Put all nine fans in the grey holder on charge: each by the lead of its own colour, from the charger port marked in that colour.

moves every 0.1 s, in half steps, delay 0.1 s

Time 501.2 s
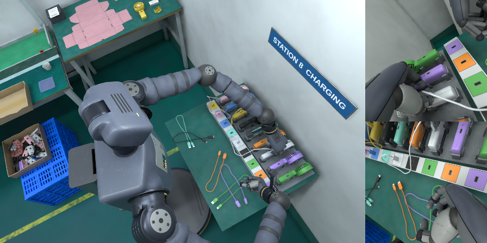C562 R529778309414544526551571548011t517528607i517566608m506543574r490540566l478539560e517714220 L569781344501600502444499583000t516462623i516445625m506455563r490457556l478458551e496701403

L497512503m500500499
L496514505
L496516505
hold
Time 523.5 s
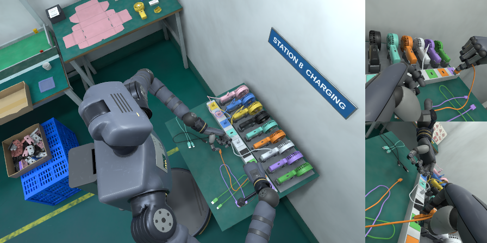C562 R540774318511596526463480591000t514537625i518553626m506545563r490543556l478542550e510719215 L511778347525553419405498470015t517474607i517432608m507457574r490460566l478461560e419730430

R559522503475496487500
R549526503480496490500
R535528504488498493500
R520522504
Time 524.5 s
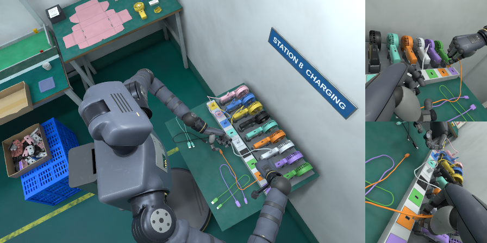C562 R554782319519598508459500591000t514537625i518553626m506545563r490543556l478542550e519718228 L511778347525553419405498470015t517474607i517432608m507457574r490460566l478461560e419730430

R498516499505524504500
R499518497507528505500
R499516497507528503500
R498518499506520502500
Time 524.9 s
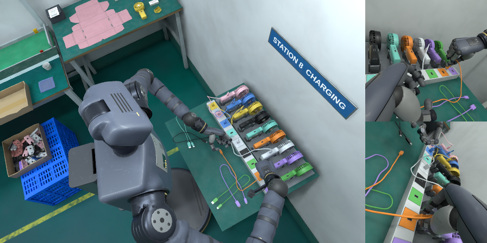C562 R554784319518598509472496596000t514537625i518553626m506545563r490543556l478542550e517720226 L511778347525553419405498470015t517474607i517432608m507457574r490460566l478461560e419730430

R497516501504512502500
R500512500
R500504500500502500500
hold
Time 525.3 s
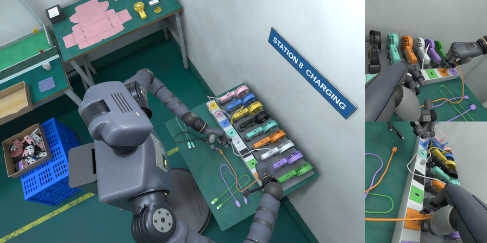C562 R554788319518598510483493598000t514537625i518553626m506545563r490543556l478542550e514722224 L511778347525553419405498470015t517474607i517432608m507457574r490460566l478461560e419730430

hold
R502502501
R503504503
R502506505
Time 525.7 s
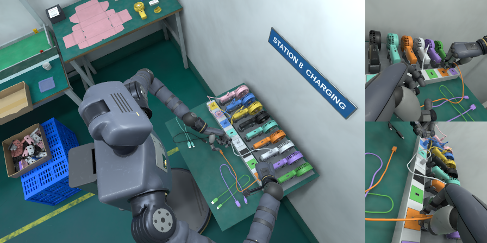C562 R554788319518598510483493598000t514537625i518553626m506545563r490543556l478542550e515722224 L511778347525553419405498470015t517474607i517432608m507457574r490460566l478461560e419730430

R503510503
R500512500
R500512496
hold
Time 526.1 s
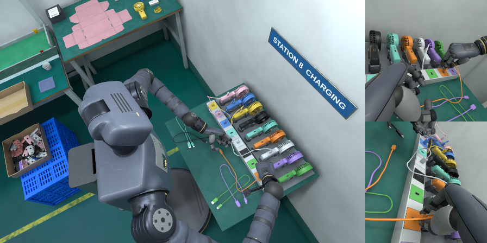C562 R554789320518598510483493598000t513537625i518553626m506545563r490543556l478542550e515723226 L511778347525553419405498470015t517474607i517432608m507457574r490460566l478461560e419730430

R500510496
hold
hold
Rt505526490i503475488m500500501r500500501l500500501
R498510495500502500500t506535483i505465480
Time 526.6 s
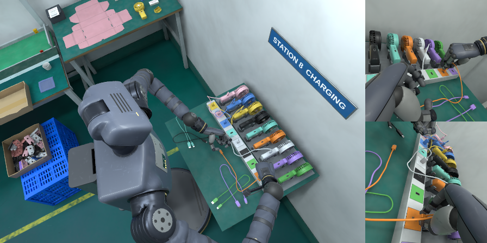C562 R554789319518598510483493598000t513537625i518553626m506545563r490543556l478542550e514723226 L510778347525553419405498470015t517474607i517432608m507457574r490460566l478461560e419730430

R499512493t507536483i506464480
R500514494t508536482r500500499
R503518493m500500499
R503520493e502500501
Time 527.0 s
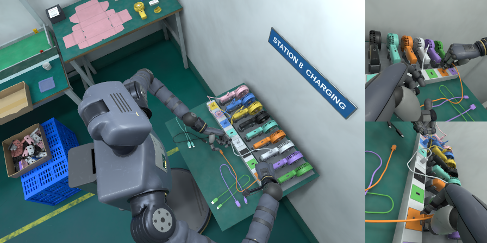C562 R554790319518598511484492598000t510538624i517553626m506545563r490543557l478542551e514723225 L510778347525553419405498470015t517474607i517432608m507457574r490460566l478461560e419730430

R501524492
R502526490
R502530490
R502532490
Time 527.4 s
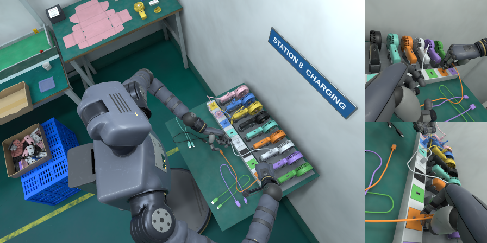C562 R554790319519598511484492598000t510539624i517554626m506545562r490543556l478542551e514723225 L510778347525553419405498470015t517474607i517432608m507457574r490460566l478461560e419730430

R502530490
L504502500
R504528491495500502500
hold
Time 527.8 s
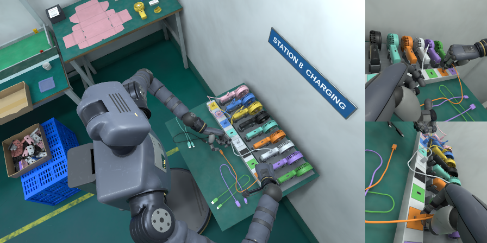C562 R554790319519598512484491598000t508540624i517554626m506545562r490543556l478542551e514723225 L510778347525553419405498470015t517474607i517432608m507457574r490460566l478461560e419730430

hold
hold
hold
hold
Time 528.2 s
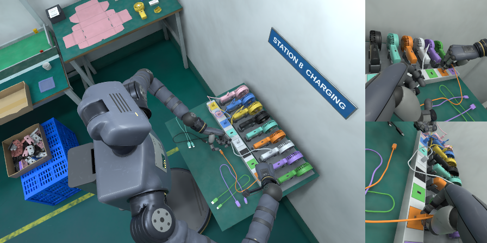C562 R554791319518598511484492598000t508540624i517554626m506545562r490543556l478542551e514723225 L510778347525553419405498470015t517474607i517432608m507457574r490460566l478461560e419730430

hold
hold
hold
hold
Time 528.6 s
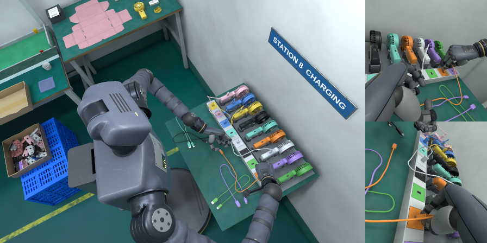C562 R554791319518598511484492598000t508540624i517554626m506545562r490543556l478542551e514723225 L510778347525553419405498470015t517474607i517432608m507457574r490460566l478461560e419730430

hold
R499520491
R499516491
R501514492
